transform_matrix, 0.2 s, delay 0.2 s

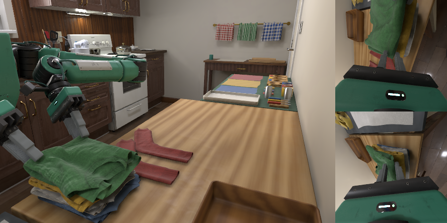R 485 -53 104, 65 21 -73, -75 0 -66, 23. L 486 82 101, 64 -20 -74, -75 -1 -66, 22. Base. Camera 936 -319 352, -41 85 -32, 90 43 -1
right matrix: 0.137 -0.749 0.648 0.485 -0.978 0.001 0.209 -0.053 -0.157 -0.662 -0.733 0.104; gripper: 0.023
left matrix: -0.125 -0.754 0.644 0.486 -0.980 -0.007 -0.199 0.082 0.155 -0.656 -0.738 0.101; gripper: 0.022
base: 0.000 0.000 0.000

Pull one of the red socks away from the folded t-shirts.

right matrix: 0.125 -0.797 0.591 0.471 -0.978 0.002 0.210 -0.052 -0.169 -0.604 -0.779 0.105; gripper: 0.026
left matrix: -0.114 -0.796 0.595 0.472 -0.980 -0.009 -0.201 0.081 0.165 -0.606 -0.779 0.103; gripper: 0.025
